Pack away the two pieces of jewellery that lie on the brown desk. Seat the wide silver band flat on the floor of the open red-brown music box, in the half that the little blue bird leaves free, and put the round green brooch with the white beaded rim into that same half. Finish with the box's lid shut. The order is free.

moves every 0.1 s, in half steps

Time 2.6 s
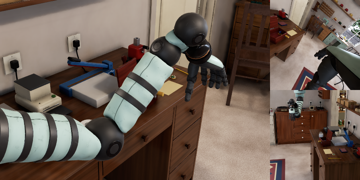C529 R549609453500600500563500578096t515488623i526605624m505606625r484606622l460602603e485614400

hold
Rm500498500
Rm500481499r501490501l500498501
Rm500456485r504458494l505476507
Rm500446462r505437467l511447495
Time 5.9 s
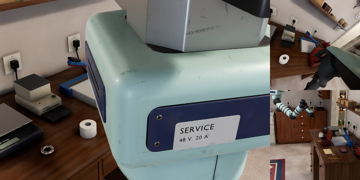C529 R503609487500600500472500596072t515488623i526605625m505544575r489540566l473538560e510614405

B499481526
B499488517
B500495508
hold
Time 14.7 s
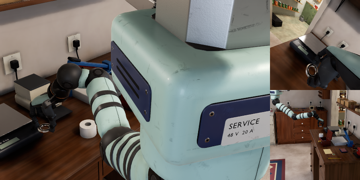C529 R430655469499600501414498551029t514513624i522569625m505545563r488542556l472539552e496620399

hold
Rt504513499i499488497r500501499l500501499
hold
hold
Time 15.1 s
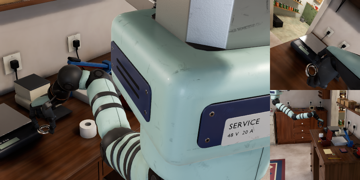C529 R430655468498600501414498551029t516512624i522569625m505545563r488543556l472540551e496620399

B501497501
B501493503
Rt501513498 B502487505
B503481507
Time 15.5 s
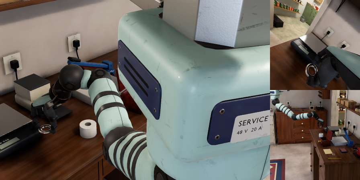C529 R431655469498600501414498550030t516512625i522569625m505545563r488543556l472540551e498620400

B504476510
B505471512
B506466513
B507462515
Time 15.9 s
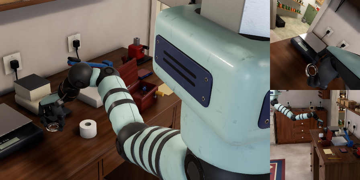C529 R438655472498600501412498547029t515513624i522569625m505545563r488543556l472540551e507620405

B508458517
B509453519
B510449520
B511445522
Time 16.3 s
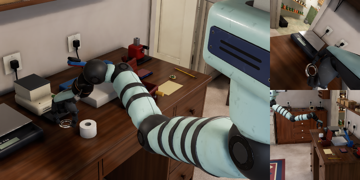C529 R447656478498600501409498542029t515513624i522569625m505545563r488543556l472540551e520620415

B511442523
B511439524
B512437525
B513435527
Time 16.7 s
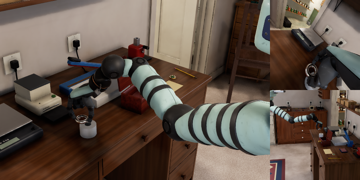C529 R458656485498600500407498536029t515513624i522569625m505545563r488543556l472540551e537620429

B513433527
B513431527
B514430528
B514429529
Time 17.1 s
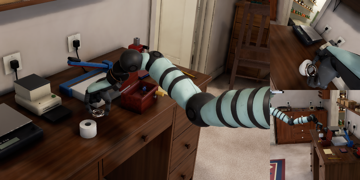C529 R473656497498600500404498527029t515513624i522569625m505545563r488543556l472540551e554620446

B514429529
B514429528
B514430528
B513431528
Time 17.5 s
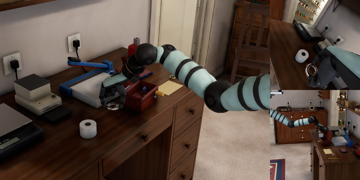C529 R485655509498600500402498518029t515513624i522569625m505545563r488543556l472540551e571620466

B513432527
B513434526
B512436525
B512438525
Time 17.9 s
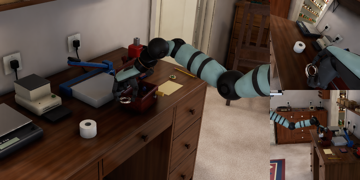C529 R496655521498600500401498510029t515513624i522569625m505545563r488543556l472540551e585620485

B511441524
B511445522
B510448521
B509452519
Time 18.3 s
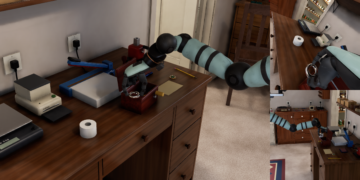C529 R504655532498600500400498503029t515513624i522569625m505545563r488543556l472540551e595620502

B508456517
B507461516
B506465514
B505470512
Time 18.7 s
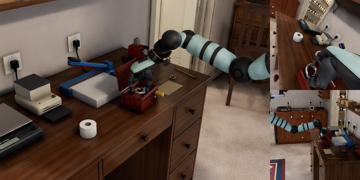C529 R509655539498600500400498498029t515513624i522569625m505545563r488543556l472540551e602620515

B505475510
B504480508
B503485506
B501490504
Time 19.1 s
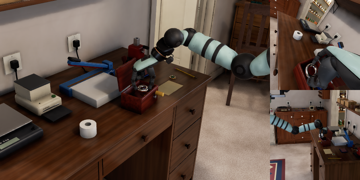C529 R512656544498600500400498495029t515513624i522569625m505545563r488543556l472540551e605620522

hold
hold
hold
R500500500501500499500
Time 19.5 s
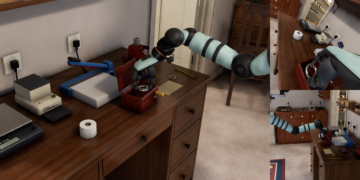C529 R512655544498600499400498495029t515513624i522569625m505545563r488543556l472540551e605620522

hold
hold
hold
R485506508
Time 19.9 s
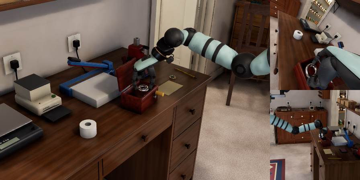C529 R512656544499600500400499495029t515513624i522569625m505545563r488543556l472540551e605620522

R470512516500498500500
R470522516
R478530512
R489538506
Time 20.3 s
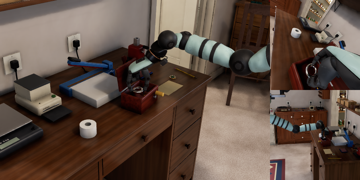C529 R506661547499600500400499494029t515513624i522569625m505545563r488543556l472540551e603616522

R496538502
R500540500
R500534500
R500524500
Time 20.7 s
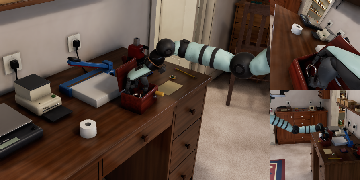C529 R506669548499600500400499494029t515513624i522569625m505545563r488543556l472540551e603619521

R500518500
R500508500
hold
hold
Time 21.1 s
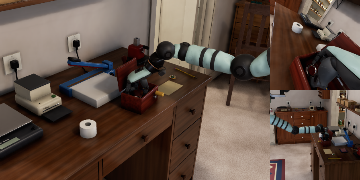C529 R506671548498600500400498494029t515513624i522569625m505545563r488543555l472540551e604620520

Rt501507500i500494499
Rt500499500i500499500
Ri500501500
hold
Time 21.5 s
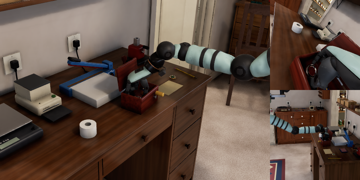C529 R506671548498600501400498494032t515511624i523570626m505545563r488543555l472540551e604620520

Rt500499500i500501500
Ri500501500
Rt500497500i500502500
Rt500498500
Rt501500500
Rt500502500
hold
R500500500t500503500
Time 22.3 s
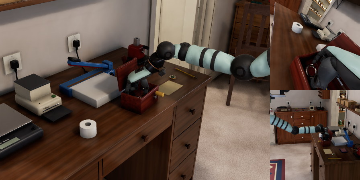C529 R506671548498600501400498494034t515510624i523572626m505545563r488543555l472540551e604621520

R500488500
R500468500
R503448503500500500500t500502500i500503500m500499504r500498503l500499503
R507436507500504503500t500502500i501505500m500498507r500499505l500499504
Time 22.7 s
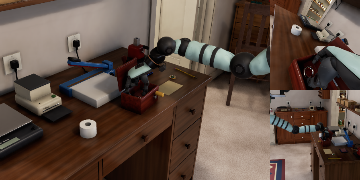C529 R506664548498600500400498494032t515512624i523573626m505545564r488542556l472540551e604619521

R524440521503512506500t500502500m500498507r500499506l500499504
R549454541505518507500t500502500m500500506r500499506l500499504
R569474555503520508500m500501504r500499505l500499504
R575490563505520510500m500501503l500499504
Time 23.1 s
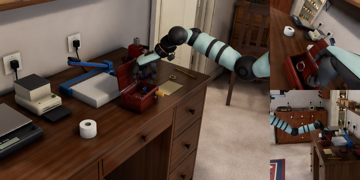C529 R513654555493600504400493504031t515514624i523577626m505543572r489541563l473539556e610624524

R577500567505520510500m500500502r500500502
R574502570505520510500
R567500574505520507500
R561500579502520504500
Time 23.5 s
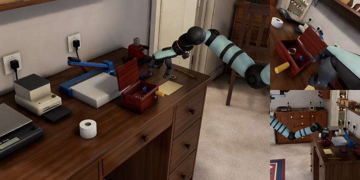C529 R532653572486599509404485521031t515515624i523577626m505543574r489541566l473538559e623632527

R555500585499520501500
R550500588496520496500
R543500590494520495500
R537498593494520495500
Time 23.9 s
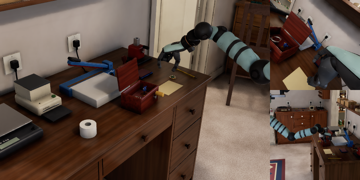C529 R543653592489599508408487536031t515515624i523577626m505543574r489541566l473538559e628629534

R536500594494520492500
R535502596494520492500
R531518588494520495500
R525540571494520495500
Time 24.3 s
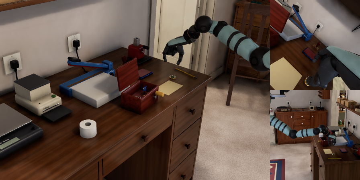C529 R550654610495600504413493549031t515515624i523577626m505543574r489541566l473538560e629620542

R518552549495518493500
R510548528498514496500
R503532511500508497500
R500516503
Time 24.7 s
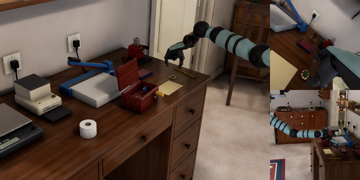C529 R554665620499600500420499560031t515515624i523577626m505543574r489541566l473538560e627618543

hold
R499500499
hold
hold
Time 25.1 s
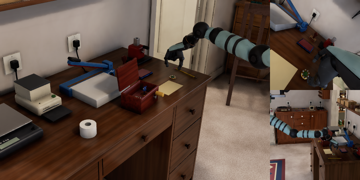C529 R553665620499600501420499560031t515515624i523577626m505543574r489541566l473538560e627619542

hold
R499500499
hold
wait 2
R501522499t500503500i500496500
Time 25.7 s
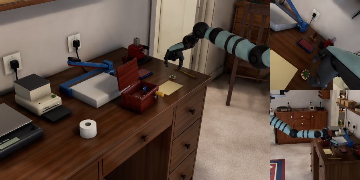C529 R553665620499600501420499560031t515515624i523577626m505543574r489541566l473538560e627619542

R504544498t500505500i500495500
R506550497i500495500
R503542500t500504500i500495500
R500530500t500504500
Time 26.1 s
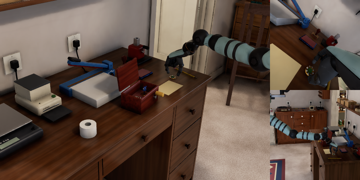C529 R554675619499600501420499560023t515520624i523571626m505543574r489541566l473538560e628621541

R500520500
R500510500t500503500i500495499
Rt499500500i500500499
Rt500501500i500501500
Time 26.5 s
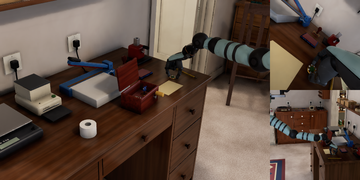C529 R554678619499600501420499560017t515523624i522567625m505543574r489541566l473538560e627621541

hold
Rt500501500
R499500501t500504500i500496500
Rt500505500
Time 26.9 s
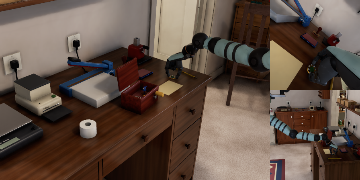C529 R554678620499600501420499560015t515525624i522567625m505543574r489541566l473538560e627621541

Ri500495500
Rt500504500i500496500
Rt500504500i500495500
Rt500504500i500495500
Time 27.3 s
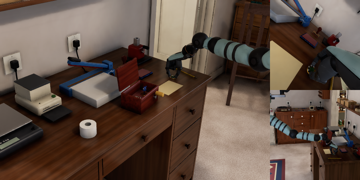C529 R554678620499600501420499560008t515530624i522563626m505543574r489541566l473538560e627621541

Rt500504500i500501500
Rt500501499i500497499
Rt500505498i499493498m500500499r500500499l500500499
Rt501509497i499488496m500500497r500500497l500500497
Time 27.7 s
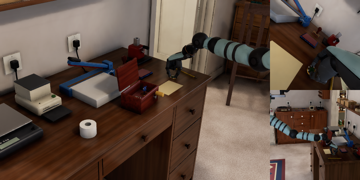C529 R554678620499600501420499560007t514530624i522561626m505543573r489541565l473538559e627621541

Rt501511497i499488496
Rm500500497r500500497l500500498
Rm500500497r500500497l500500498
Rm500500497l500500498
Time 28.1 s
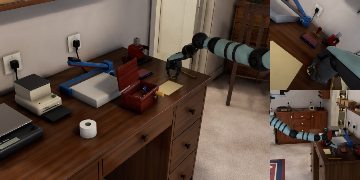C529 R554678620499600501420498560007t514530624i522561626m505543570r489541562l473538556e627621541

R501502501m500500497r500500497l500500498
hold
Rm500500497r500501497l500501498
hold
Rm500500497r500501498l500501498
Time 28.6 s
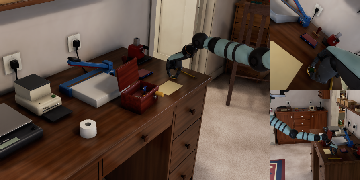C529 R554678620499600501420498560007t513530624i522561626m505544565r488541557l473539553e627621541

hold
R501494499
R501482499m500501499r500501499l500501499
R500464500501498501500
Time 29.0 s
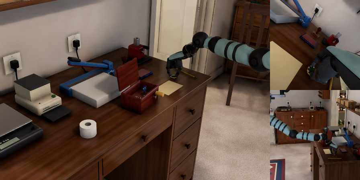C529 R554677620499600501420499560007t513530624i522561626m505544563r488542556l472539552e628621541

R499446499503494503500
R495430490503488503500
R491414481502482504500
R482420460503480506500
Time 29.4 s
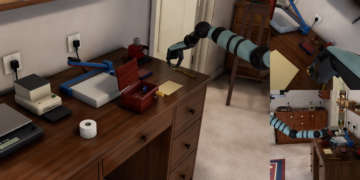C529 R553661617496600503415495552008t513530624i522561626m505544563r488543556l472540551e629619543

R472448432506480505500
R464478408504480504500
R458494403502480504500
R457500402502480504500
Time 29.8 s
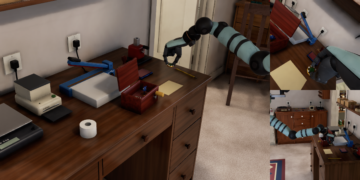C529 R546653600492599507408490539008t513530624i522561626m505544563r488543556l472540551e628625538

R457502402503482506500
R458502403503484506500
R457502404503484503500
R453502406503484503500
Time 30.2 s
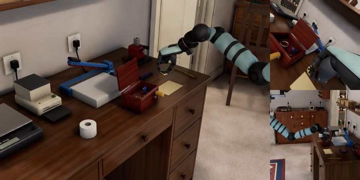C529 R536653578488599509405486526008t513530624i522561626m505544563r488543556l472540551e625632529

R447502409503482506500
R442500415500482500500
R433500426495480490500
R423498436492480488500
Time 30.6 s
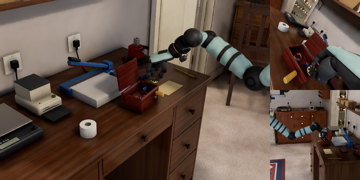C529 R523654559488599507402487513008t513530624i522561626m505544563r488543556l472540551e617631523

R421500445492484488500
R431502454492488488500
R449504467494488489500
R469504483495492493500
